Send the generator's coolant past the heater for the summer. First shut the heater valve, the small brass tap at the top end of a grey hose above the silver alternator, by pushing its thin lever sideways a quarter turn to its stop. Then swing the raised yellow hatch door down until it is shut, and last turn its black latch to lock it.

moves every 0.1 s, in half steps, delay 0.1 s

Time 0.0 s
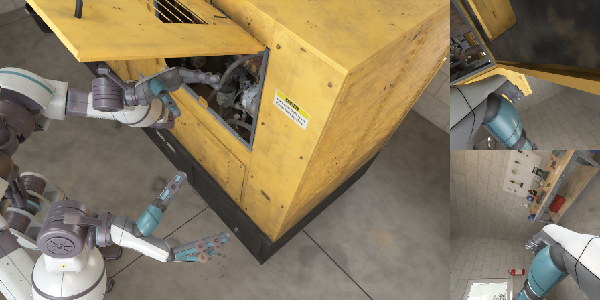C555 R491655326579487560559543432119t521486652i530630654m506630655e406757280 L484658403576483437436500423119t521513652i530370654m506370654e443763477

hold
Li499500500m500502500
Li497500500m500524498
Li494500500m500554482
Li493500499m502567454
Lm503550448
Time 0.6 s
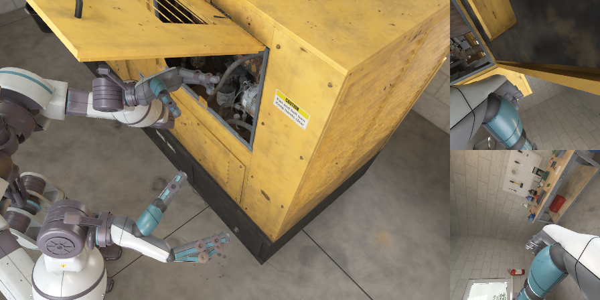C555 R491655326579487560559543432119t521486652i530630654m506630655e406757280 L484658403576483437436500423103t521514652i526371653m505409646e443763477

Lm502523461
Lm501506484
Lm500502492
Li499501500m500500494
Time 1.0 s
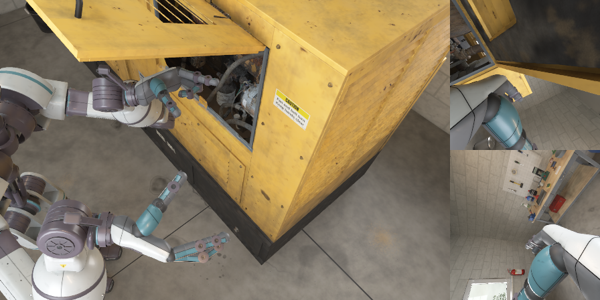C555 R491655326579487560559543432119t521486652i530630654m506630655e406757280 L484658403576483437436500423083t521514652i522375654m508445598e443763477

R495494504495498498500 L503514512503502503500t500497501i499504500
R489484509488494497500 L507534530509504505500t500493501i499507500
R481474517482492495500 L513554551514504507500t500490501i500507499e477538570
R475468522477490493500 L516562568517504508500t500489501i500507499e467540592
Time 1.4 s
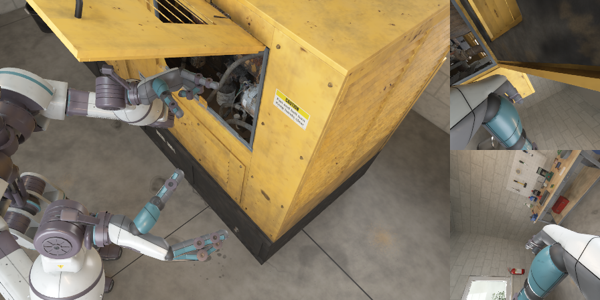C555 R490653327577489563562538431119t521486652i530630654m506630655e405756279 L485663407575488435435502424075t522509653i521382656m508445593e442766481

R472466526474488492500 L520566577521506508500t500490500i500507499e458540605
R471462524474486492500 L523564580525506506500t500489500i500508500e450538613
R471466524472486491500 L527562582528504503500t500489500i500510497e442532619
R471464522472486491500 L530556585529502500500t500490499i501511491e435524622
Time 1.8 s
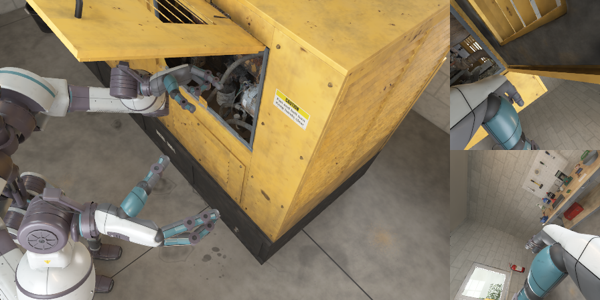C555 R484646332570498571570521432119t521486652i530630654m506630655e405750276 L490678423573502432432511428056t522496653i521392655m508445593e433774502

R469464523472488491500 L531554587531502497500t500490493i500505495e428518621
R468464526473488490500 L534552588532500494500t501492493i500502497e421512615
R469466528473486488500 L534550590532498492500t500494501i500506499m500500498e417508608
R468462526473486488500 L535546587532496488500t499504505i500501497m500501500e417500602
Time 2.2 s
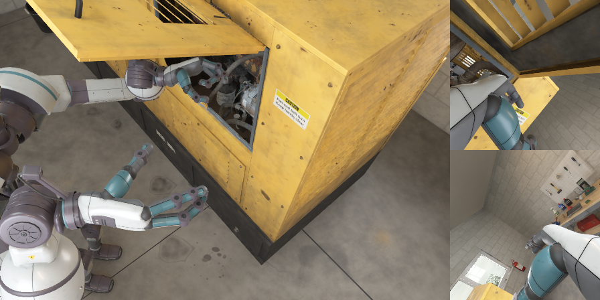C555 R477639338564508577577501436119t521486652i530630654m506630655e404742274 L497690442573515433432529433040t522483647i522400649m508445593e418778527

R471468522473486490500 L536550585532494488500t499503502
R469468523473486490500 L537548582534492487500t501499492i500497498m500500501
R467466524473488488500 L537544576534492487500t501493497i500504500
R467466524473488488500 L535546572534490487500t500488499i501511498m500500496e435490556
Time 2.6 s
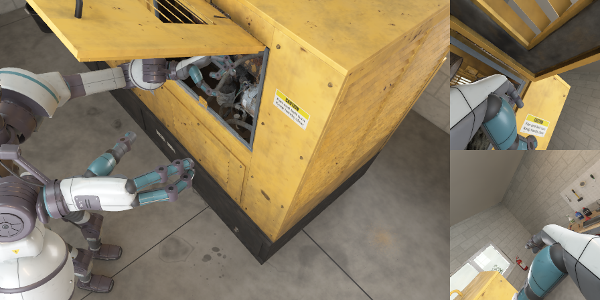C555 R470632344557520580582482446119t521486652i530630654m506630655e404735273 L505700460578524442439551440039t522484648i522402645m508446593e401778547

R467466524473486488500 L534544570531488486500t500500498i500499500m501500500e444490545
R467468524474486487500 L534540566531488486500t500503496m500500501e450494536
R468470526474486487500 L535542561532488488500t500507496e460498527
R470470525474486487500 L535540561532486488500t500503498e465500520
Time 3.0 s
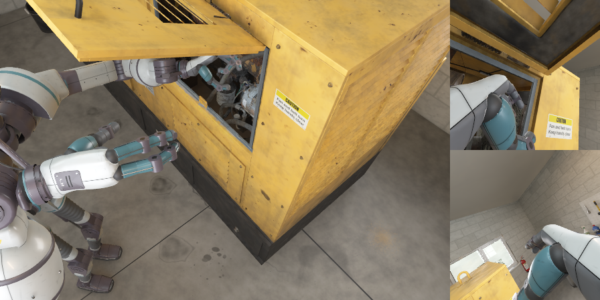C555 R462626349552531580584465459119t521486652i530630654m506630655e404727273 L513710475585528455450570450036t523481645i522403645m509446592e388776557

R468470526473488490500 L534540559532484488500t500501499e472502515
R465468525474488487500 L533536558533484490500
R465470525474486487500 L532540556531482490500
R465472525474486487500 L529538553531480490500
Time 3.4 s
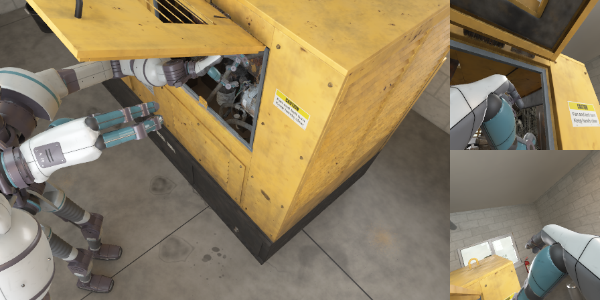C555 R455620354547542577584451476119t521486652i530630654m506630655e405718275 L520718489591530472461585464039t523483644i522401645m508446593e381776561

R465472525474486487500 L530536550530480493500
R467472524474486487500 L530536552530480493500e493508499
R466472527474486487500 L528536551530478493500e495510498
R466472527474486487500 L527536549529476496500
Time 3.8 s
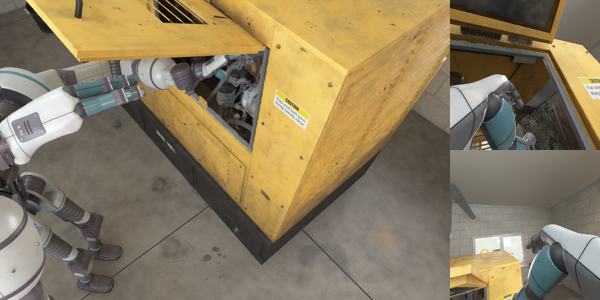C555 R448614359544553573580440495119t521486652i530630654m506630655e406710277 L527726501596528493471593479039t522483644i522401645m508446593e379779561

R466474527474486487500 L526536547527476496500
R466474527474486487500 L525534546527476496500
R468474526474486487500 L524534544528474498500
R466476527474486487500 L525532546528472498500e509508491
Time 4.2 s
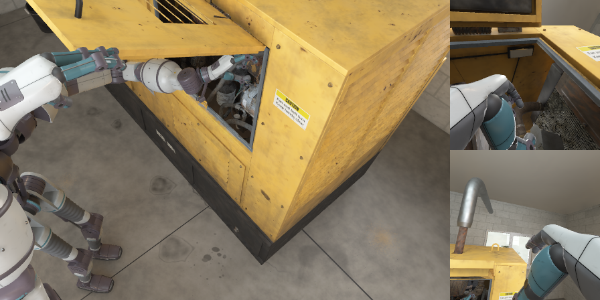C555 R440609365542562566573434515119t521486652i530630654m506630655e407700281 L532733512596525516476597494039t522483644i522401645m508446593e379782559

R467478528474486487500 L524530548526472499500
R468480532474486487500 L522528547525472502500
R470482531474486487500 L522524547525472502500
R473486532475484489500 L521522552525472502500
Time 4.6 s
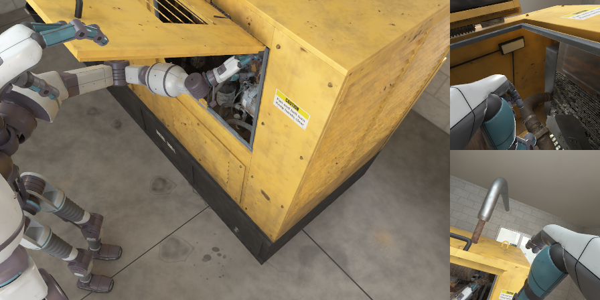C555 R433605371542570558564432536119t521486652i530630654m506630655e408691286 L537739524590520539475596508039t522483644i522401645m508446593e381784557

R476490535475484489500 L522520554524472504500e517498490
R479492536475486489500 L523516555522472505500e520494491
R484494536478486490500 L523510555520474504500e521494488
R489496534481488491500 L521510552518476505500e521496488
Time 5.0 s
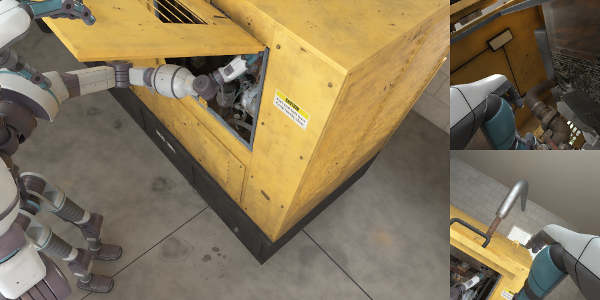C555 R428603378542577549553436555119t521486652i530630654m506630655e409682293 L541743536579513560470593520039t522483644i522401645m508446593e385784555

R494496531485490491500 L520500548516480506500
R496498526489492494500 L518500540511484506500
R499500516492494497500 L512496525508490503500
L504496509
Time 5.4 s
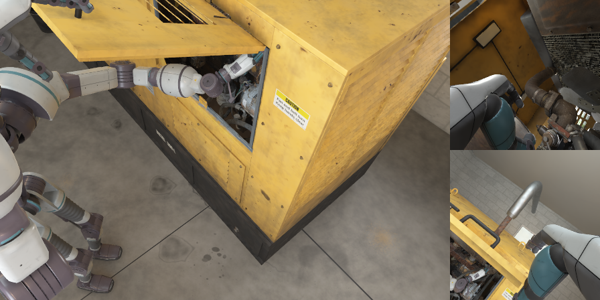C555 R427602384543579543546440565119t521486652i530630654m506630655e410678298 L545743546570509571463590525039t522483644i522401645m508446593e389783553

R499500498 L499500503500498500500
hold
hold
hold
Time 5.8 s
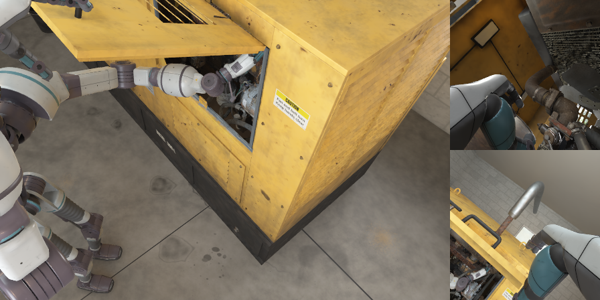C555 R426602384543579543545440566119t521486652i530630654m506630655e411677299 L545743547569508572463589525039t522483644i522401645m508446593e390783552

L518516496500502500500
L536528497
L543526507500502500500
L540512519
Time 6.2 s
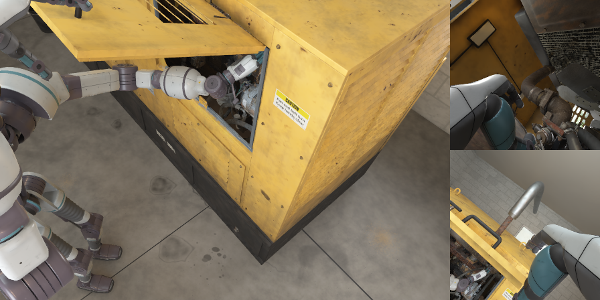C555 R426602384543579543545440566119t521486652i530630654m506630655e411677299 L550747547569509572463590525039t522483644i522401645m508446593e392784549

L531506523
L523502522
L520500519
L521500517e514488496
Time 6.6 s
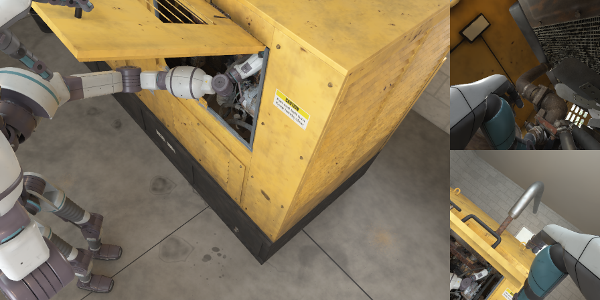C555 R426602384543579543545440566119t521486652i530630654m506630655e410677299 L556748552570508571463590525039t522483644i522401645m508446593e396784546

L509498516
L497494517
L490494516
L488488517
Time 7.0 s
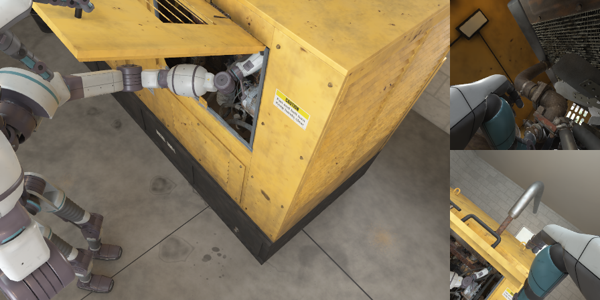C555 R427602384543579543545440566119t521486652i530630654m506630655e411677299 L558747555570509571463590525039t524483644i522401645m508446593e398782547

L486486517t497500500
L485484520t494500500
L484484523
L483482525t491500499
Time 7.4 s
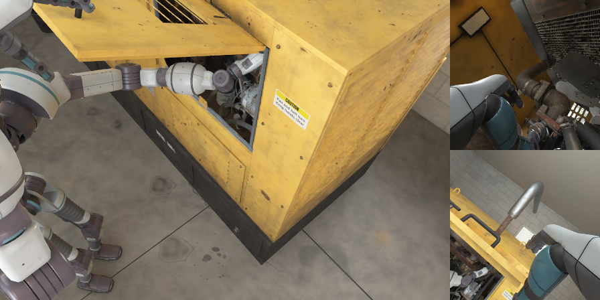C555 R427602384543579543546440566119t521486652i530630654m506630655e411677299 L557746556570509570464590524039t531483645i522401645m508446593e396782548

L483482525503498501500t486499499
L483480525505498502500t483499499
L486478522514498511500t480499499
L489472518523498520500t478498498
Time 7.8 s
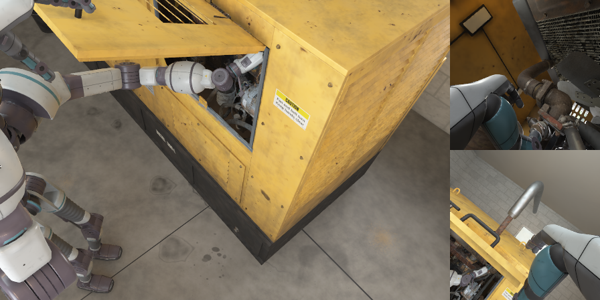C555 R428602383543579543546440566119t521486652i530630654m506630655e410677299 L556746557571510570463590524039t534483644i522401645m508446593e395781549

L491470513526498523500t477498498
L493470510529498524500t476496497
L494468507529498524500t475494497
L494464505530498526500t475492497
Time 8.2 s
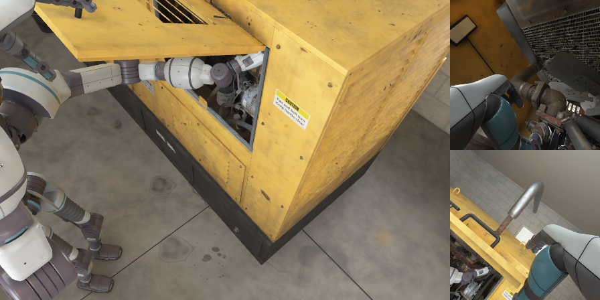C555 R428602384543580543546440566119t521486652i530630654m506630655e410677299 L558745555569510571450578537044t533488645i522401645m508446593e394777553

L494464505530498526500t475490496
L493462503530500526500t475488496
L495462502530502528500t475486495
L496462500532502527500t475485495
